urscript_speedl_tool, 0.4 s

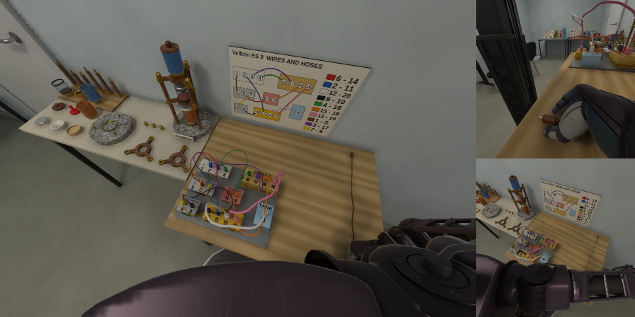R 355 635 -4, -22 74 -64, -95 0 32, 15, tips 12 20 104, 13 58 105, 6 36 62, -8 34 56, -18 33 50. Base. Head -5 57. Camera 647, 0 84 54, 100 0 0

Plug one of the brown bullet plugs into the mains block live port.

speedl(in_tool([-0.001, -0.001, 0.000, 0.00, 0.00, 0.00]), a=5)
rq_move(232)
set_thumb([-0.001, 0.012, 0.000])
set_index([0.000, -0.012, 0.000])
set_middle([0.000, 0.000, 0.000])
set_ring([0.000, 0.000, 0.000])
set_little([0.000, 0.000, 0.000])
set_base([0.000, 0.000, 0.000])
set_head([0.00, 0.00])
